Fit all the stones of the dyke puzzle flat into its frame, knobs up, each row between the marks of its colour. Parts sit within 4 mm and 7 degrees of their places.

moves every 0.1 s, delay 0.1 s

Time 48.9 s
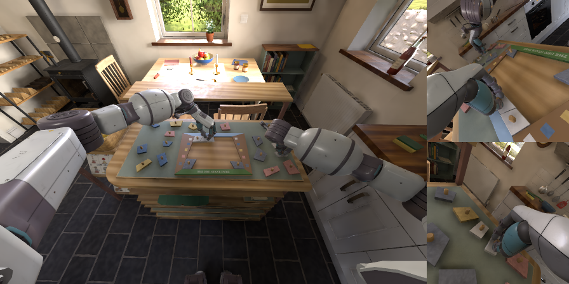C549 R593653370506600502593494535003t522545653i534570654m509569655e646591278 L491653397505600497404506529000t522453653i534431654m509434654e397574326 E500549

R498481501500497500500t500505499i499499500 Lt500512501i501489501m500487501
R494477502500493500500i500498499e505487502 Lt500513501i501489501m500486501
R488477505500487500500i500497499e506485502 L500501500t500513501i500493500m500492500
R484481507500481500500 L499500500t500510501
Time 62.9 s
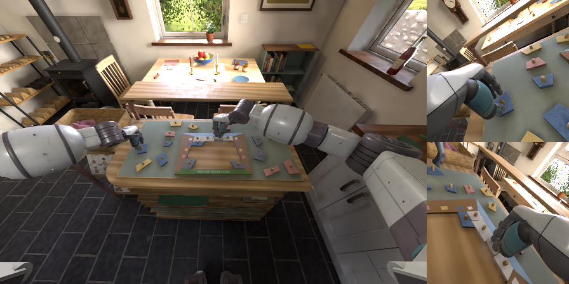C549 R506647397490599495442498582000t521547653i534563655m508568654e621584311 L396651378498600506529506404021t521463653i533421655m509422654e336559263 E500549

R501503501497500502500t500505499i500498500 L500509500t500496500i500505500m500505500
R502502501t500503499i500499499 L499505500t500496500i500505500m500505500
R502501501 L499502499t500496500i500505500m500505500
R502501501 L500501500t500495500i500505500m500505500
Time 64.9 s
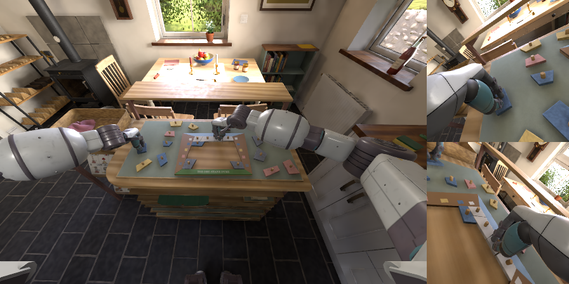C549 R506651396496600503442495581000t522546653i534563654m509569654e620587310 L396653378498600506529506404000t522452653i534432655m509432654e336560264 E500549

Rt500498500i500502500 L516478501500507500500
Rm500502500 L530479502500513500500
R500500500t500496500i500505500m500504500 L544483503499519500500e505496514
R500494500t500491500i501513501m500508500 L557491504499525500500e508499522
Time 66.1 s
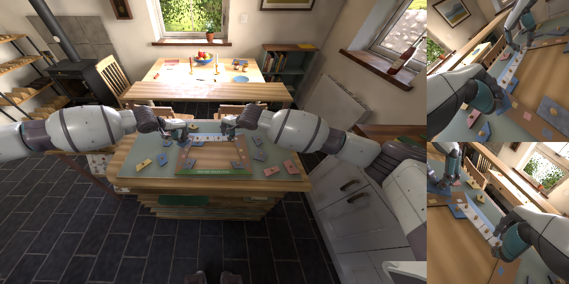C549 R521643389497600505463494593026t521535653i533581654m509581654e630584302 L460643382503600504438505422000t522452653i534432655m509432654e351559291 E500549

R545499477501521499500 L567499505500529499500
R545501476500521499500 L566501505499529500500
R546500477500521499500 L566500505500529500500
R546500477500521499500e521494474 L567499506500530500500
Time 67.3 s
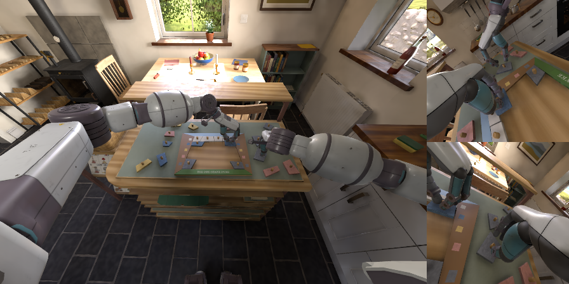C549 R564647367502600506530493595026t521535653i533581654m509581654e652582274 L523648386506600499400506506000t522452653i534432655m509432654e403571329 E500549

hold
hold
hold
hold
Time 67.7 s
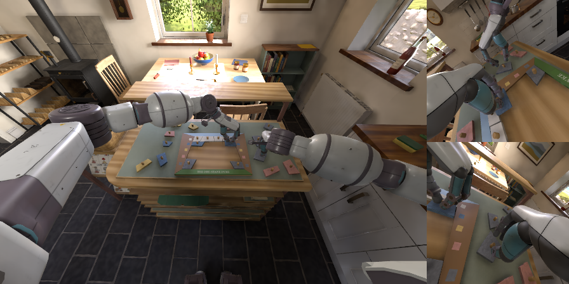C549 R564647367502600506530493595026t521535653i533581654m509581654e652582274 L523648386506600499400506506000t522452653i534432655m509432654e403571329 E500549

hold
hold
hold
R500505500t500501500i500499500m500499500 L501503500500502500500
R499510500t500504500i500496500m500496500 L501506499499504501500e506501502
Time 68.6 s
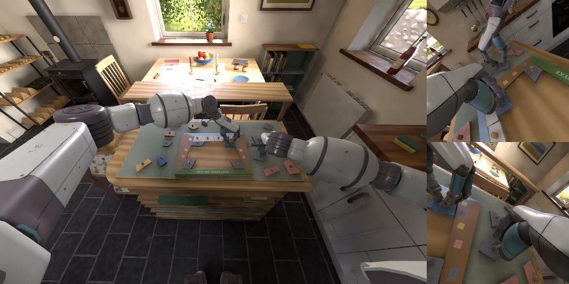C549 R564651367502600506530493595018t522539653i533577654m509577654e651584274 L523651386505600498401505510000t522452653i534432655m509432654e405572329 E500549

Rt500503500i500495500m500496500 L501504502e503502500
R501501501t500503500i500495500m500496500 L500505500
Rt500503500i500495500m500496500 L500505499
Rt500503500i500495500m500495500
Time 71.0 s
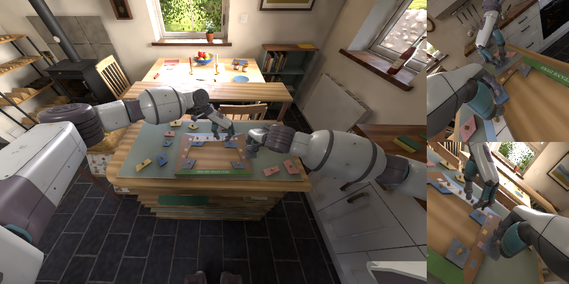C549 R545641364499600506485493599001t522546653i533565654m509568654e652580277 L510645386505600498402505520027t521466653i533419654m509418654e397570327 E500549

R462501492500471501500 L451500501500512500500e481500490
R462500493500471501500 L451500502500512500500e483499491
R462501493499472501500 L451501502499511500500e484498491
R461500494499472501500 L450501502499511501500e485497492
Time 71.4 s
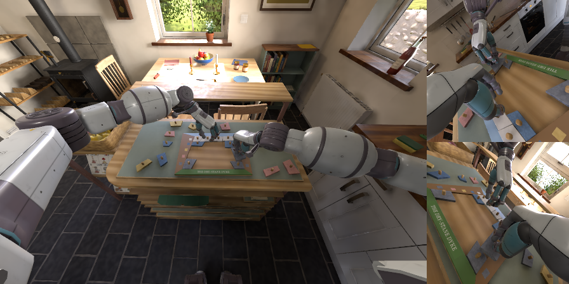C549 R530641361497600506447493584000t522546653i533565654m508568655e649579283 L490644387506600498407506536027t521466653i533419654m509418654e388570322 E500549

R462501493500472501500 L450501502500511501500e486497493
R461501493500471501500 L450501501500511501500e487497493
R462500493500471501500 L450500502500511501500e489496494
R462499494499471501500 L450500502500512501500e490495494
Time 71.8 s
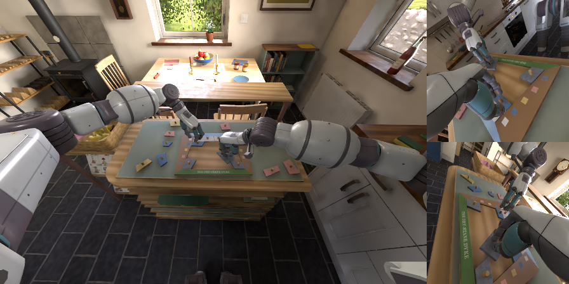C549 R514641357494600505418493557000t522546653i533565654m508568655e642577293 L469644387505600497414506550027t521466653i533419654m509418654e382569318 E500549

R461501493499472500500 L450502502499512501500e492496495
R461500494500472500500 L450501502499511501500e492495496
R462501493500472500500 L451501502500511501500e493495496
R466504494499474500500 L455503501500510501500e495497497
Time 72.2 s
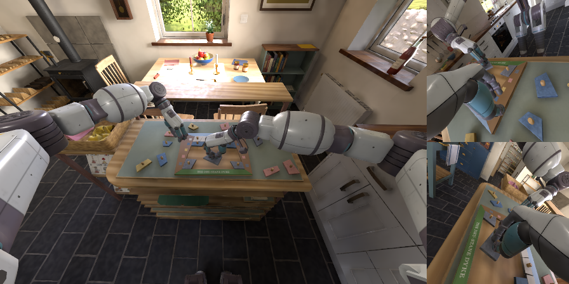C549 R497641354493600503402492519000t522546653i533565654m508568655e631575306 L448644388505600496423506564026t521466653i533419654m509418654e377567316 E500549

R470507494499478501500 L462506501500509501500e497499498
R479510496500485501500 L473509501500506501500e500501500
R488509498500491500500 L485510501500504501500e501502501
R495505500500496500500 L493505501
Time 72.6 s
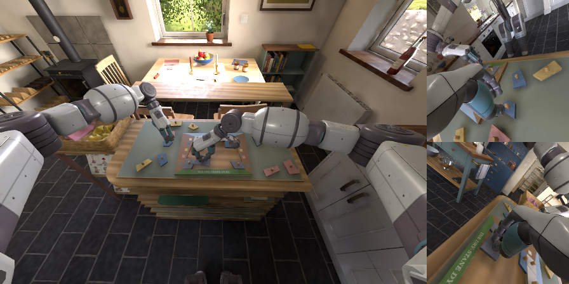C549 R485644352492600501401492488000t522546653i533565654m508568655e619578315 L432647388505600496432507573026t521466653i533419654m509418654e376567314 E500549

R499504499 L498504500
L499501500
hold
hold
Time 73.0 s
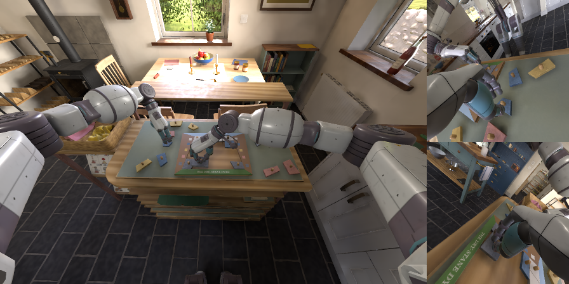C549 R484645352492600500402492484000t522546653i533565654m508568655e617579316 L430648388504600496433506574026t521466653i533419654m509418654e376567314 E500549

hold
hold
R499503500500493500500 L500505501t500499500m500501500
R499506499500488500500 L499510501t500495500i500504500m500504500
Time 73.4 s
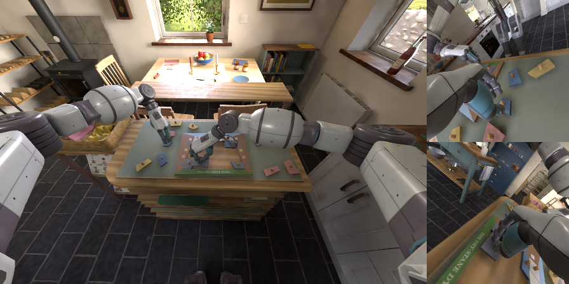C549 R484646352492600500402492484000t522546653i533565654m508568655e617579316 L430648388504600496433506574026t521466653i533419654m509418654e376567314 E500549

R499509499500491500500 L499514501
R499509501 L499512501t500495500i500504500m500504500
R498507499 L500508500t500496500i500504500m500504500
R498505497 L501505500t500496500i500504500m500504500
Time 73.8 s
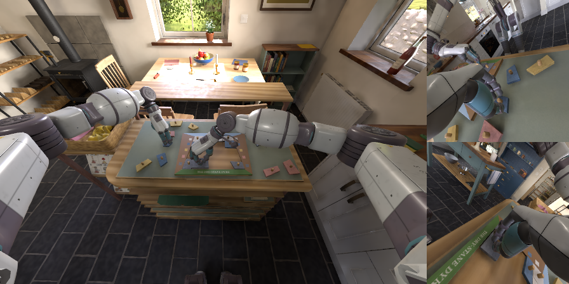C549 R483649351492600500404492473000t522546653i533565654m508568655e614581316 L430653389504600495433506574018t521461653i533423654m509422654e377569314 E500549

R498504498 Lt500496500i500504500m500505500
R499504499e498498502 L500501500t500496500i500504500m500505500
R500503500e499498502 Lt500495500i500504500m500505500
R500502500 Lt500495500i500504500m500505500
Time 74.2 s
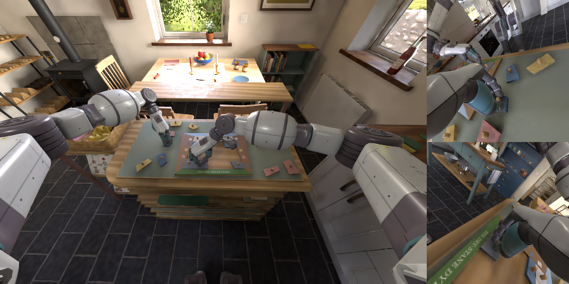C549 R482651351492600500404492473000t522546653i533565654m508568655e613582317 L430654389504600496433506574009t521457653i533427654m509428654e377570315 E500549

Lt500495500i500505500m501500500
Lt500495500i500499500m500499500
Lt500497499i500501500m500502499
Lt500494497i499502498m499505498
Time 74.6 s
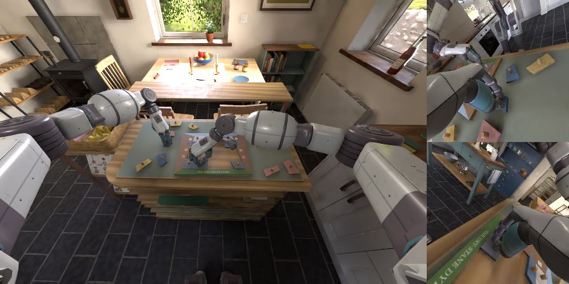C549 R482651351492600500404492474000t522546653i533565654m508568655e613581317 L430654389504600496433506574003t522452654i534430655m509429655e377570315 E500549

Rt499504499i500499500m500498499 Li499504499
R500502500t500501500m500499500 L500495500t501494498i499504499m500506498
Rt500499500i500501500m500501500 L500488500m500504499
L502480500500497500500
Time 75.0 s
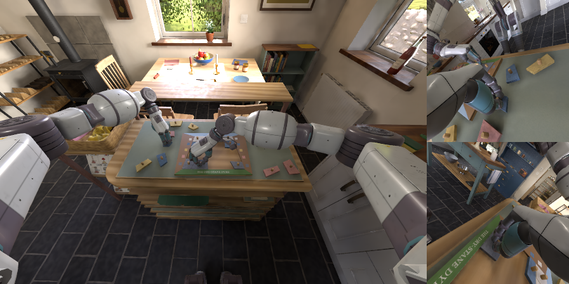C549 R482651351492600500404492474000t522546653i534565655m508568655e613581317 L430653388504600496433506574001t522452653i533431655m509432654e377570315 E500549

Rt500499500i500502500m500501500 L505477500500493500500e491488496
Rt500498500m500501500 L509478499500487500500e487489492
R500500500t500496500i500504500m500504500 L513482499500481499500e483493488
R500494500t499491500i501512500m500509499 L516491498499475499500e480499484
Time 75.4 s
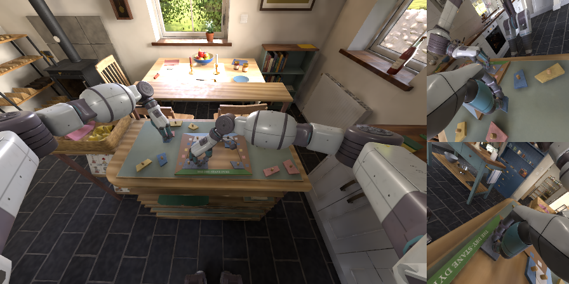C549 R482651351492600500404492473003t522545652i534567655m508569655e613581317 L433644389504600496424505564001t522452653i533431655m509432654e373566313 E500549

R500487500t499486501i500515500m500513500 L518497498499471499500e479501481
R503479502500502500500t499490501i500511500m500509500 L519499498500470499500e478500479
R508478504500505500500t500496500 L520499498501470499500e479499479
R516487508499509500500t500501500 L520501497501470499500e480499479
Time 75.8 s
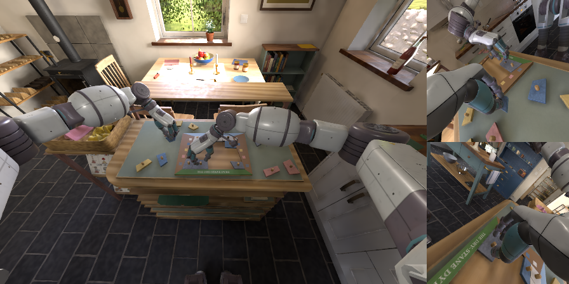C549 R483645351492600500403492475028t521532653i534581654m508582654e614579317 L440643388505600498404505529001t522452653i533431655m509432654e365565306 E500549

R522495512499514500500t500502500 L520501497500470499500e481498480
R528500515500518500500t500502500 L520500498500470499500e483495483
R532501516500520500500 L521501498501470498500e485493485
R533499517500520500500 L520499498501471498500
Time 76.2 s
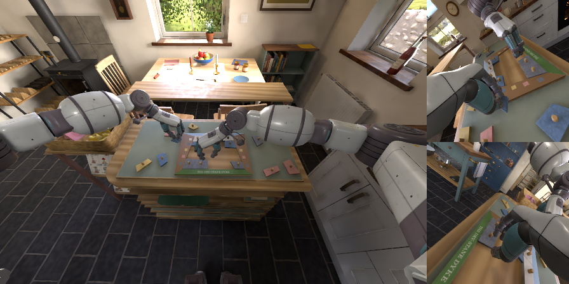C549 R493643357492600501400492497027t521534653i534581654m508582654e623575313 L449643388505600499401504486001t522452653i533431655m509432654e358564299 E500549

R532499516500520500500 L519500497501472499500
R530501515500519500500 L518501497500473500500
R528501515500518500500 L518501498501475500500
R527500515500517500500 L517501498501476499500e499498500
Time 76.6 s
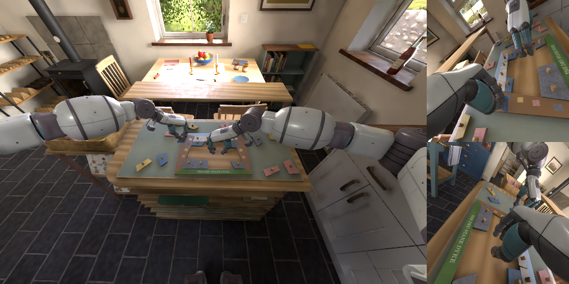C549 R506643364492600502403492525026t521535653i534581654m508582654e633573305 L456643387504600502414504448001t522452653i533431655m509432654e355559296 E500549

R526501514500517500500 L516501498500477499500e501506500
R526501513500517499500 L516501498500476500500
R528499514501518499500 L518499499501474501500
R531500516501520500500e514497484 L520501498501472501500
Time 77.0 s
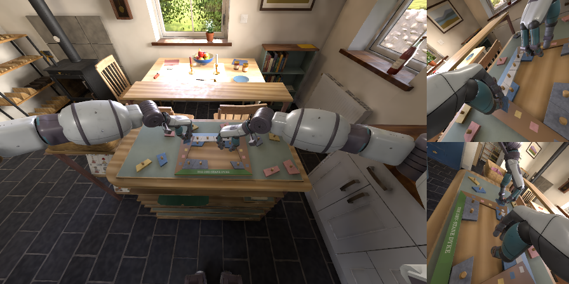C549 R517642370493600503412493548026t521535653i534581654m508582654e640572298 L463643387503600503437505422001t522452653i533431655m509432654e355560296 E500549

R534501518500521500500 L521501499501471500500
R534500518500521500500 L521500500501470500500
R533500518500521499500 L521501500500470501500e526521520
R532500517501521499500 L521501499500470501500e531519524
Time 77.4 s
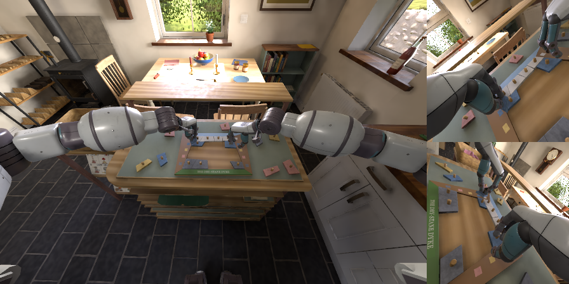C549 R531643377494600504431493572026t521535653i534581654m508582654e645571292 L471643387502600505475505403001t522452653i533431655m509432654e361569301 E500549

R533499518501522499500 L520501499500470501500t499493498e535518526
R533501516500521499500 L520502499500470502500e539519526
R533500517500521499500 L520501500500470502500e544519527
R533500518501521499500 L521501500500470502500e547518526
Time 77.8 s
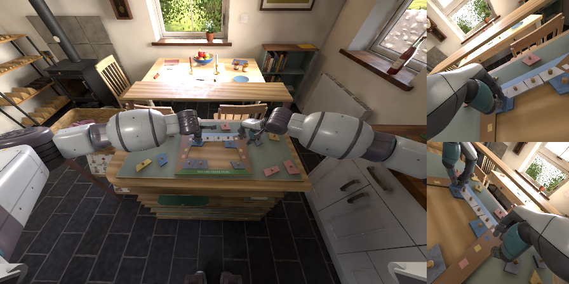C549 R545642384496600505456494589026t521535653i534581654m508582654e648572287 L479643386500600505518505402000t521452653i533431655m509432655e375577310 E500549

R533502517501521499500 L521503499499470502500e549519524
R532501517500521499500 L521502499499470502500e550518522
R529502516500519499500 L519504499500473502500
R525508514500517499500 L516509499500477502500
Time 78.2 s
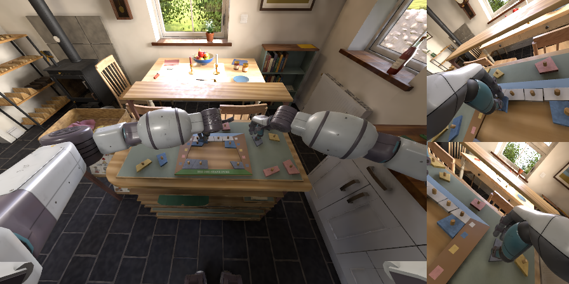C549 R559642392498600506485494599026t521535653i534581654m508582654e649573285 L488643386498600505557505418000t521452653i533431655m509432655e393584320 E500549

R518510509501512499500 L511511499499483502500
R510509505501507499500 L507511499499489501500
R504507502500503499500 L503507500
R501504501 L501504499500498501500
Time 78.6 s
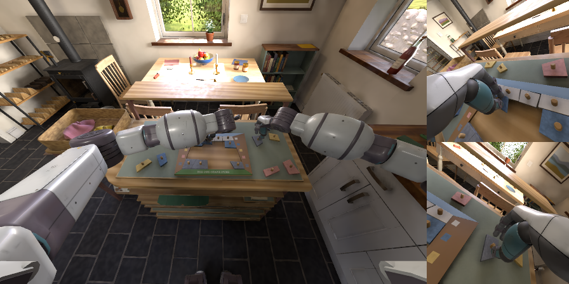C549 R566646395500600506500494600026t521535653i534581654m508582654e648576284 L492647385496600503573506432000t521452653i533431655m509432655e406591322 E500549

R500502500500501500500 L500502499
hold
R500501500500500500500
R500500500
